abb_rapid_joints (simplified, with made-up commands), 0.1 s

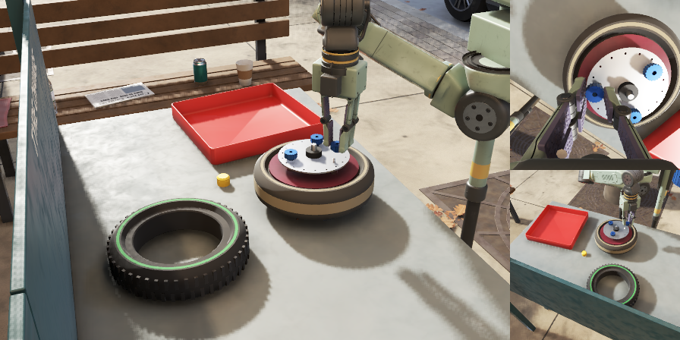R joints 55 109 -59 113 -59 108 -153, 593 44 1039, 0 0 -100, 66 -75 0, 23. Torso joints 599. Camera 1036 962 1547, -25 -83 -49, -95 31 -4
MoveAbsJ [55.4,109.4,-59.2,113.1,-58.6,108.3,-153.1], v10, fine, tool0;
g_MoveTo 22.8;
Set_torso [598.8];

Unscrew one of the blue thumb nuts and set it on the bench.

MoveAbsJ [54.6,115.5,-62.1,112.8,-55.0,102.9,-131.0], v300, fine, tool0;
g_MoveTo 13.1;
